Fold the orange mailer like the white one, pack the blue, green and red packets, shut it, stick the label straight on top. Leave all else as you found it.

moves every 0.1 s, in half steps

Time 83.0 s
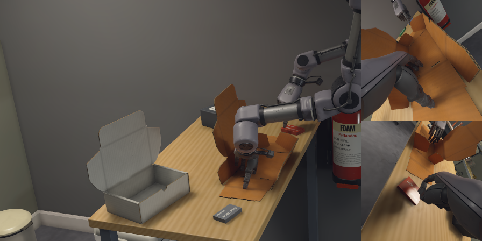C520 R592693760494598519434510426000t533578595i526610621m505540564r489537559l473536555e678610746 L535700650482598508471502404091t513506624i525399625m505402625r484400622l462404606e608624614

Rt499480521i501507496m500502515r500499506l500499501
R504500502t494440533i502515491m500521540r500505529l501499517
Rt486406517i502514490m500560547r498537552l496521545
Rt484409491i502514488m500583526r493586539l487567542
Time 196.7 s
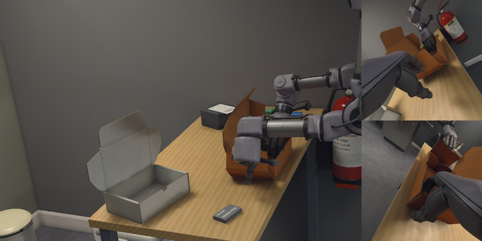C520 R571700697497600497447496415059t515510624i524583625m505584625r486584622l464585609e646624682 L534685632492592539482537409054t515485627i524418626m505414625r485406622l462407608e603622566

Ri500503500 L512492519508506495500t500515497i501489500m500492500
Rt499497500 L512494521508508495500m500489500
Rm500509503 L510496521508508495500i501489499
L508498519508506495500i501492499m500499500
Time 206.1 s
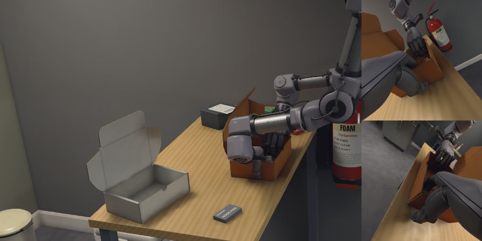C520 R572700697497600497447496415062t515508624i524584625m505587625r486584622l464585609e646624682 L544698652512596527470529409011t516465623i522440625m505438625r488435621l467431609e595622593

L499496492l498503500
Rm500497503 L499494492500498500500t504475489i499517493m500511496r500503500l498503500
Rt500506501m500496503 L499494492l498503499
Rt501506501 L499494492500498500500i499516494m500509497r500502500l498503499
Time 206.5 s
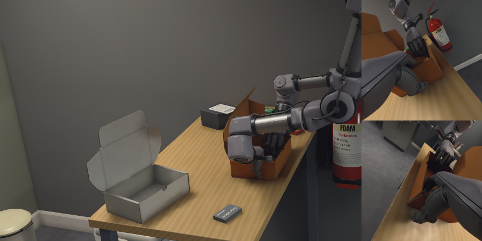C520 R571700697497600497447496415063t515507624i524585625m505586625r486584622l464585609e646624682 L545698652512596527471529409006t516463622i521444624m505441624r488437621l468432609e595623593

Lr500503499l498503500
Rt501507500i500499500m500496502 Lt504476490l497502500
Rt501508500 L498496496i499514494m500508497l497502500
Lt504475489i499515494l497503500
Lm500509497l497502500
Rm500495502 Ll497502500
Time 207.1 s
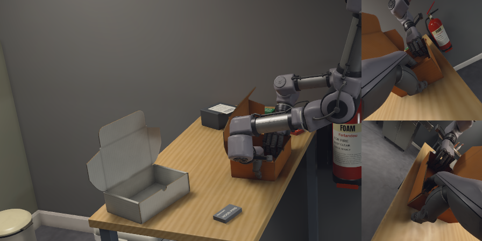C520 R571700697497600497447496415063t515507625i524585625m505586625r486584622l464585609e646624681 L545698652512596526471529409004t516463623i521444625m505442625r488438621l468433609e596623593

Rt501509499 L498496496502498498500t504476489l496502500
L502498496497496486500t503481493i499512496m500507497r500501500l496502500
Rt501509499 L505502493493496475500t502485495i499509497m500506498l496502500
L511504491491498467500t503487496i500507497m500505498r500500501l496502500
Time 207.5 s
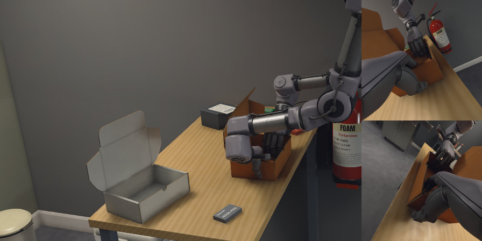C520 R571700697497600497447496415058t515512624i524584625m505585625r486584622l464585609e646624681 L545697652520595524474529408005t514464623i521445625m505443625r488439621l467432609e593622594

Rt501505500 L517506486490498465500t504488496i500505498m500503499l496500500
Rt501504501 L515510486491496475500t506488496i500504499m500502499r500501500l496500500
Rt501503501m500495503 L513512487494496485500t507488496i500503499m500501499l496500500
Rt501502501 Lt506489497i500503499l496501501
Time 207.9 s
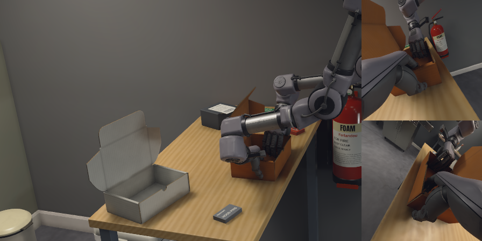C520 R571700697497600497447496415057t515513624i524584625m505585625r486584622l464585609e646623681 L546697651531593520477528407006t513465624i521445625m505443625r488439621l466426608e588620596

Lt506490497i500502499l496501501
Rt500501500 Lt504492498l497502501
Rm500496502 L513516487497496488500t502496499i500501500m500501500l499502500
Rt500501500 L515520486497496486500t499500500i500501500m500499500l500502500
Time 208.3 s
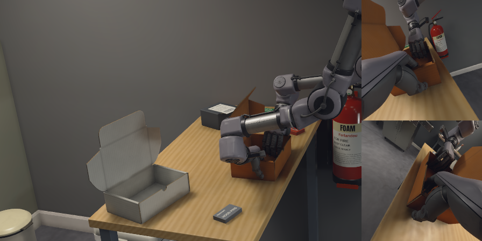C520 R571700696497600497447496415057t515512624i524584625m505584625r486584622l464585609e646624681 L547697651532592520477528407007t514466624i521444625m505443625r488439621l465422608e588620596

Rt501500500m500497502 L516524484496496484500t500501500i500499500r500499500
Rt500499500 L518524484498494482500m500499500r500498500l500502500
L518526482498494476500t501500500i500498500m500498500
Rm500497502 L520526480495494470500t501500499i500497500m500497500r500497500l500502500
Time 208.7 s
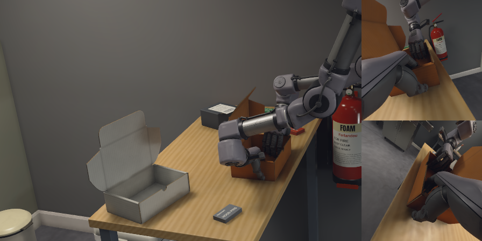C520 R571700696497600497447496415057t515512624i524584625m505584625r486584622l464585609e646623681 L548698652538590521479530407013t513470624i521443625m505441625r488437621l465418607e585619597

Rt500498500 L520526478495492470500t501503499i501493500m500493500r499494500l500502501
L522528476495492472500t502504499i501491500
Rt500497500m500497502 L521530474t503503500r500498500l501503502
Lm500498500l501503502
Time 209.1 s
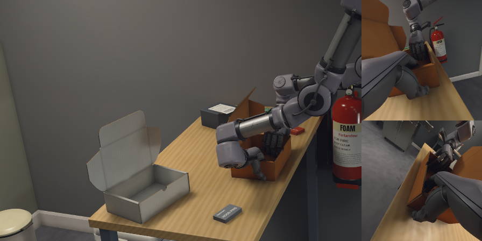C520 R571700697497600497447496415057t516512624i524584625m505584625r486584622l464585609e646623681 L548698652542588522480532408026t515476624i522434625m505434625r487432621l464413607e582618598

Rt499496500 Lt501499500i500501500m500501500r500502500l502508503
Rm500498502 Lt501493499i500505499m500502499r500505500l502508502
Lr501507500l502507502
Rt499495501 L519528470t500493499m500501500
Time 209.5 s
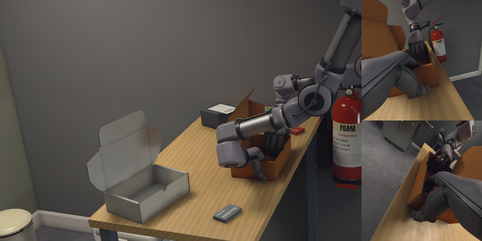C520 R571700697497600497447496415058t516512624i524584625m505584625r486584622l464585609e646624681 L549698652542589521479531407023t515475624i522438624m505436624r488438621l464413608e582618598

L519528470494490477500
hold
Rt497494500 Ll501504501
Rt496494500 L507518475496488484500t501496500i500498501m500498500r500497501
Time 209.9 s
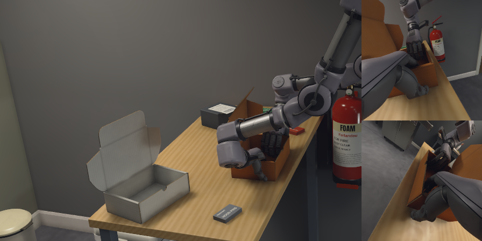C520 R570700697497600497447496415058t518511625i524584625m505584625r486584622l464585609e646623681 L550699652543589518479529407022t514474623i522439624m505436625r488440621l463412608e583618598

R511504491500500500500t496494500 L511504489500500500500t502497500i500496501r500495501l502511502
Rt495494500 Lt501500501i500495501m500497501r499493500l503515503
R505506493t499499499 Li500496501l503515501
Rt501503499 Lt500502501i500497500m500498500
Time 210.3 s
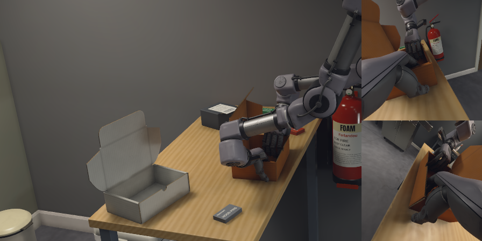C520 R571700696497600497447496415062t513506624i524584625m505583626r486584622l464585609e646624681 L550698651540590518476529407026t515474624i522433626m505433626r487433622l467429610e585619598

Rt502503500m500500501 Ll502508499
Rt501502500 L500504496499494494500t501502500i500497500m500498500r500497500l501503499
L491500495500488500500t501506500i501495500m500495500r499494500l500499500
Rm500500499 L485492492503484506500t501509500i501493500m500493500r499493500l499494500
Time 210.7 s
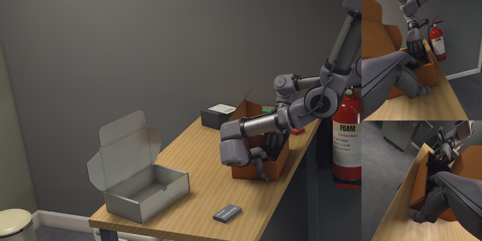C520 R571699696497600497447496415060t515509624i524584625m505585627r486584622l464585609e646624681 L550698651539590519480529406035t515478625i523429625m505429625r487428622l467431609e586619597

L479486490503482512500l499494500
L487476493499484514500t500502500l499494500
L510454499494492519500r500499500l499496500
L527438505492496523500
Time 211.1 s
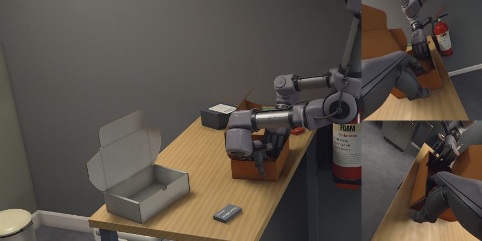C520 R571700696497600497447496415060t515509624i524584625m505584625r486584622l464585609e646624681 L548690650525595520483524404043t515482625i523425625m505425625r487425622l466424609e597623592

L524438503493490527500
Rm500499500 L512446485495484527500l500501500
L495462454500482518500
L484472427507482511500
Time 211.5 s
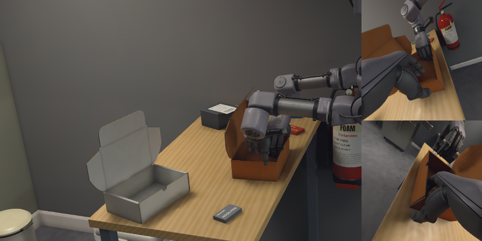C520 R571700696497600497447496415061t515509624i524584625m505585625r486584622l464585609e646624681 L549680644507598520491521403042t515482625i523425625m505425625r487425622l466424609e615625588

L476480408511484505500
L479486412510486499500
Rm500499500 L483490431508488499500
L490494459506492499500
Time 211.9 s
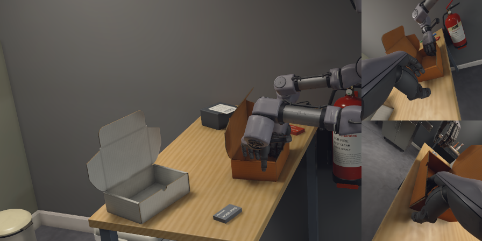C520 R571700696497600497447496415060t515509624i524584625m505584625r486584622l464585609e646624681 L545676628504596527501527404042t515482625i523425625m505425625r487425622l466424609e614623565

L496498482
hold
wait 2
L500502500
L500502502
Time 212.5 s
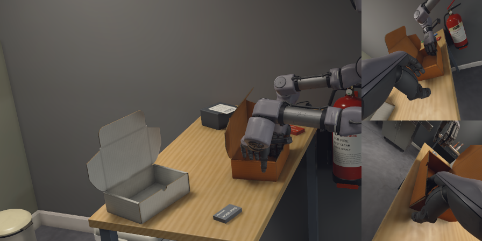C520 R571700696497600497447496415060t515509624i524584625m505584625r486584622l464585609e646624681 L544676627504596527501527404042t515482625i523425625m505425625r487425622l466424609e613622561

Rt500500501m500500501 L500502502
hold
L500502500
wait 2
L500500500t509495500i501492500m500497501
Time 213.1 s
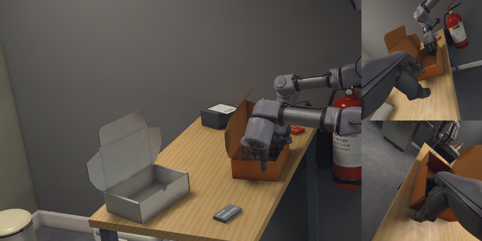C520 R571700696497600497447496415060t515510625i524584625m505584625r486584622l464585609e646624681 L544676627504596527501527404042t515482625i523425625m505425625r487425622l466424609e613622561

Rt500500499 Lt536477495i502477499m500480503r499491501l499498500
Lt551455480i505449485m500457499r498472501l498490499
Lt540440464i505449478m500439485r496452492l494471491
Lt504437456i504465479m500447476r495447478l492462481
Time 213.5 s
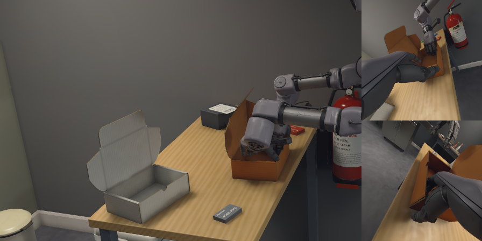C520 R571700696497600497447496415059t515510624i524584625m505584625r486584622l464585609e646624681 L544676627504596527501527404047t570440606i528376613m505379624r484394622l463410607e613622561

Rm500501500 Lm500474484r496462477l494471481
Lt489482487i501491491m500490491r499488491l497489491
Lt493495499i500497497m500501500r500499498l499496497
Lt496505508i499508508m500538519r502520513l501504504
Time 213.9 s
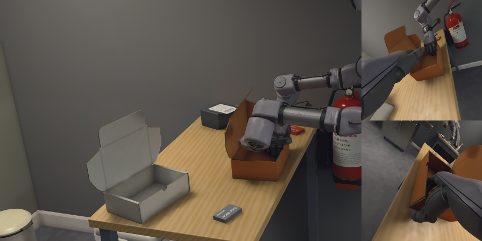C520 R571700696497600497447496415060t515510624i524584625m505584625r486584622l464585609e646624681 L544676627504596527501527404029t560399576i530359599m505352607r481361604l457383590e613622561

Lt489512514i498517515m500591506r507569514l508535515
Lt482518515i497527519m500599461r508597479l515573498
Lt479517510m500562442r505574444l514571464
Rt500499501 Lt485512506i499512506l508540453
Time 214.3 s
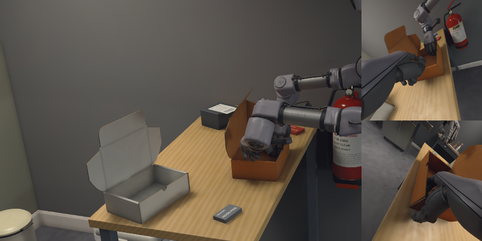C520 R571700696497600497447496415060t515510624i524584625m505584625r486584622l464585609e646624681 L544676627504596527501527404000t541416593i527385619m505460582r489461587l472456588e613622561

Lt493506502i499505502
Lt497503502m500500493r500500493
Lt499501500m500499495r500499495l500499495
R502504502 Lt499500500 B500500501
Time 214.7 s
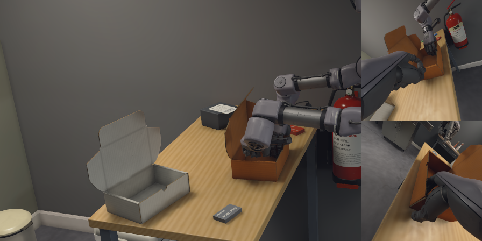C520 R571700696497600497447496415059t515510625i524584625m505584625r486584622l464585609e646624681 L544676627504596527501527404000t533422595i526390621m505460565r489463561l473464557e613622561

R502504504500502500500t500498500 Lt499500499 B499499504
R503504508500504500500 Ll500500499 B497498507
R503504512500504500500t499498499 B496498511
R503504514500506498500 B495497514
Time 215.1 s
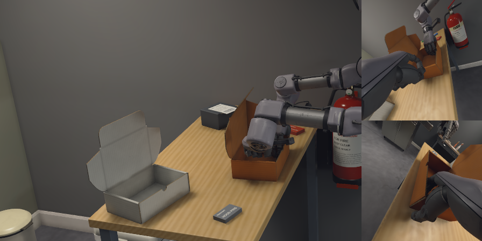C520 R571700696497600498447497415060t515509625i524584625m505585625r486584622l464585609e647624682 L545676625503596528503527404000t532422594i526390621m505460564r489463559l473464554e616622561

R504504516498506498500 B495496516
R504504520500508500500t500501500m500500501 B494496519
R504504522500508500500 B493496520
R504504520500508500500 B492496521
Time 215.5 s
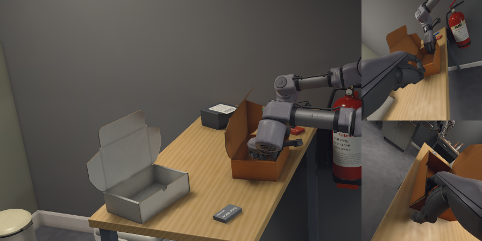C520 R571700696497600497447496415060t515509624i524584625m505584625r486584622l464585609e648624685 L549676620502596528508527404000t532422594i526390621m505460564r489463559l473464554e623622560

R506504521502510500500 B492495522
R506504521502510498500 B493495523
R506504521500508498500 B493495522
R504504520500508500500 B493495521
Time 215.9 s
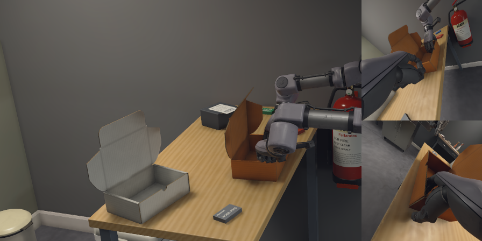C520 R571700696497600497447496415060t515509624i524584625m505584625r486584622l464585609e650624689 L554676614500596528515528405000t532422594i526390621m505460564r489463559l473464554e631622559

R504504520500508500500 B493496519
R504504518502508498500 B494497517
R503504514502506498500 B495497515
R503504512500506498500 B496497513
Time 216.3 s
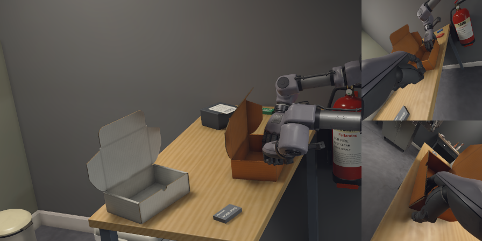C520 R571700696497600497447496415059t515510624i524584625m505583625r486584622l464585609e652624691 L558676609498596528520527406000t532422594i526390621m505460564r489463559l473464554e638622558

R503504510 B497498509
R503504506 B498499505
R502504502502502500500m500501500
hold
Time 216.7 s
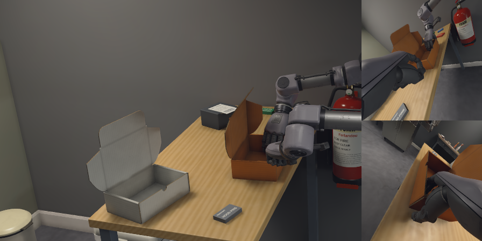C520 R571700696497600497447496415059t515510624i524584625m505584625r486584622l464585609e652624693 L559676608498596528522527406000t532422594i526390621m505460564r489463559l473464554e641622559

hold
R500484500500500500500t500499500i500501500m500502501r500501500l500501500
R500462500t500494500i500505500m500506501r500505500l499503500
R500436500m500505500l499503500
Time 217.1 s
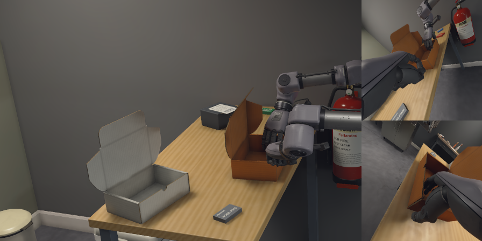C520 R571696696497600497446496416063t515508624i524586625m505587626r486586622l464586609e654625692 L559677608498596528522527406000t532422594i526390621m505460564r489463559l473464554e640622559

R500418500t500496500
R500424500t500499500m500500499l500501500
R498436498
R490456485l500501500
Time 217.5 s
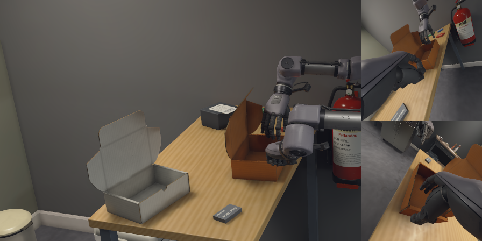C520 R571680696497600497446496416070t515504624i524589625m505589625r485589622l463589609e657625692 L559676608498596528522527406000t532422594i526390621m505460564r489463559l473464554e640622559

R481474470500500498500
R473488457502500498500
R471498453502502498500
R473510457
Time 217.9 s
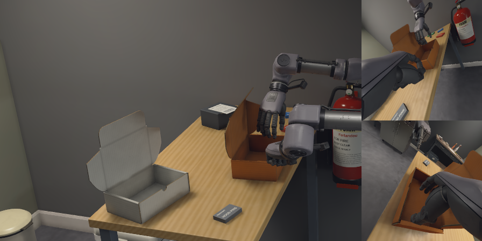C520 R566677688498600498446497416070t515504624i524589625m505589625r485589622l463589609e651624682 L559676608498596528522527406000t532422594i526390621m505460564r489463559l473464554e641622559

R479524468502500498500
R488546483
R496564496
R502574502
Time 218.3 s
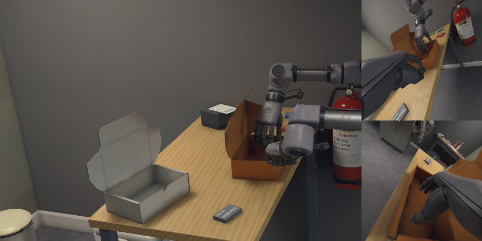C520 R563686684500600499446499416070t515504624i524589625m505589625r485589622l463588609e647623680 L559676608498596528522527406000t532422594i526390621m505460564r489463559l473464554e641622559

R502568502
R500554500
R500536500
R500518500
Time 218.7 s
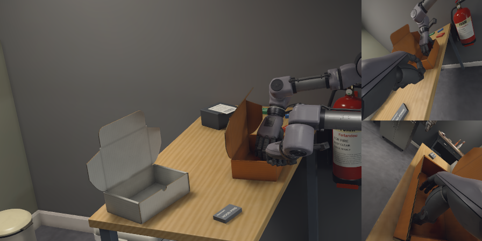C520 R563698684499600499446499416070t515504624i524589625m505589625r485589622l463588609e645623682 L559676608498596528522527406000t532422594i526390621m505460564r489463559l473464554e641622559

hold
R500500500
hold
R500502500
R502510500
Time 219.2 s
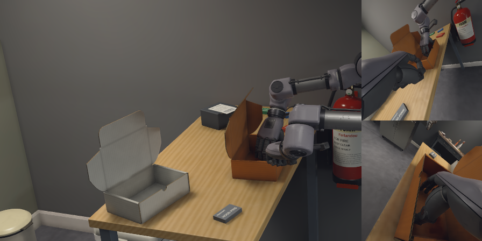C520 R563699684499600499446498416070t515504624i524589625m505589625r485589622l463588609e645623682 L559677608498596528522527406000t532422594i526390621m505460564r489463559l473464554e641622559

R504520500
R506526499
R512530497
R514530499m500501501
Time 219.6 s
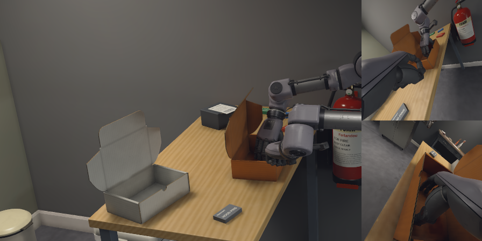C520 R562700684499600500445499416071t516502624i524588625m505589624r485589622l463588609e644623682 L559677608498596528522527406000t532422594i526390621m505460564r489463559l473464554e640622559

Rt498503501
Ri500501501
Rt498504501
R514532499t497504501 L500500500
Ri500502500m500502501 L490500503502498502500
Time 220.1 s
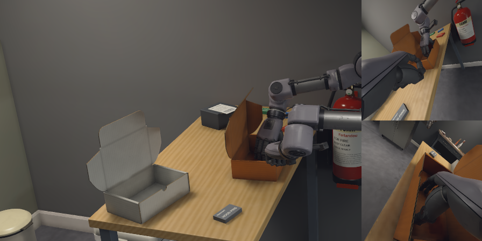C520 R562700684499600499445499416071t516503624i524588626m505589625r485589622l463588609e644623682 L558677609498596528522528406000t532422594i526390621m505460564r489463559l473464554e640622559

R514532499t497504501 L477500510504496504500
R514528499t497505500 L454502521508490503500
R514526499t498504500i500500499m500500501 L435506531513488505500
Rt499508500i500497500m500498500 L423506536515486508500
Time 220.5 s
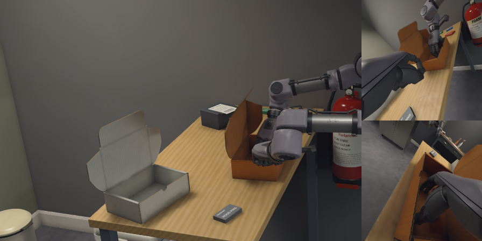C520 R562700684499600500445499416071t516503624i524589625m505589625r485589622l463588609e644623682 L546677614492593535527536411000t532422594i526390621m505460564r489463559l473464554e634623563

Rt499511500i500494500m500497500 L421506536515484508500
Rt499509500i500497500m500498500 L421506536515484508500
Rt499507500i500498500 L419506537515484508500
Rt499506501m500499501 L420506539515484508500
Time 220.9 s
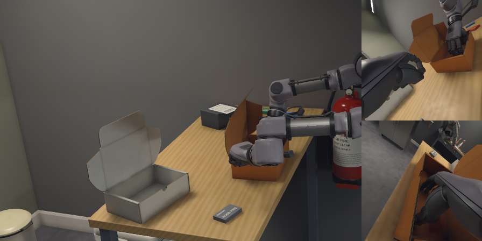C520 R562700684499600500445499416071t516503624i524588625m505589624r485589622l463588609e644623681 L528679623482588544535547419000t532422594i526390621m505460564r489463559l473464554e621623570

Rt499505501i500499501 L424506540513486509500
Rt499504501 L443504550511490507500
L472504557506492503500
Rt499504500i500501500 L511504533502496502500
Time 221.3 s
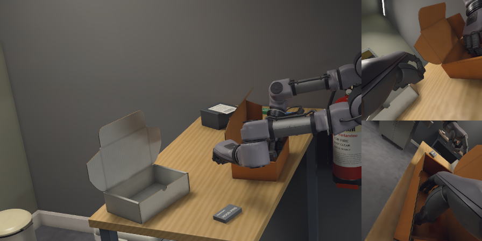C520 R562700684499600500445499416071t516503624i524588626m505589625r485589622l463588609e644623682 L517679635476584549538554425000t532422594i526390621m505460564r489463559l473464554e610621579

Rt499505500i500499500 L547504503
Rt499505500 L563506491500502500500
Rt499505500 L560508500500506500500
Rt499504500i500501500 L553508509498508498500
